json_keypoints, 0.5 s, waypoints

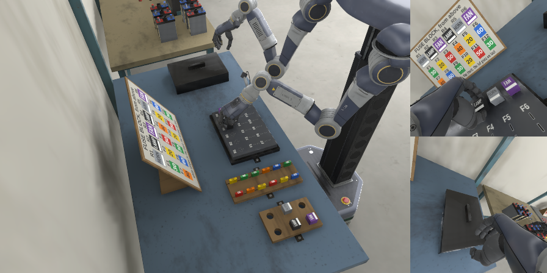R 383 -450 167, 0 1 -100, 83 -56 0, 30, tips 15 25 124, 21 69 125, 4 69 125, -12 70 122, -28 72 109. L 501 -50 62, 8 0 -100, -100 0 -8, 23, tips 15 -28 124, 24 -65 125, 7 -65 125, -11 -43 56, -22 -42 51. Base. Camera 785 795 993, -13 -65 -75, -95 29 -8
{"right": {"points": [382.3, -451.3, 287.2, 361.9, -436.3, 167.3, 403.2, -464.4, 167.2], "thumb": [14.9, 24.5, 124.3], "index": [21.0, 69.4, 125.3], "middle": [4.1, 69.5, 125.2], "ring": [-12.4, 70.1, 121.7], "little": [-27.8, 72.1, 109.1]}, "left": {"points": [491.2, -50.5, 182.1, 480.0, -50.2, 60.7, 522.4, -50.1, 64.3], "thumb": [14.7, -27.8, 123.5], "index": [23.6, -65.4, 125.1], "middle": [6.6, -65.2, 124.7], "ring": [-10.5, -42.6, 55.8], "little": [-22.1, -42.1, 51.1]}, "base": [0.0, 0.0, 0.000]}

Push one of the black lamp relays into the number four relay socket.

{"right": {"points": [383.1, -451.4, 287.2, 362.4, -436.3, 167.3, 404.0, -464.6, 167.1], "thumb": [15.0, 24.2, 124.4], "index": [20.9, 69.6, 125.6], "middle": [4.1, 69.9, 125.3], "ring": [-12.5, 70.1, 121.8], "little": [-27.8, 72.0, 109.1]}, "left": {"points": [492.8, -50.3, 183.9, 478.9, -49.3, 62.5, 525.0, -49.2, 66.1], "thumb": [14.8, -25.3, 123.5], "index": [23.6, -67.7, 125.0], "middle": [6.3, -67.6, 124.8], "ring": [-10.7, -42.8, 55.5], "little": [-21.7, -42.1, 51.2]}}
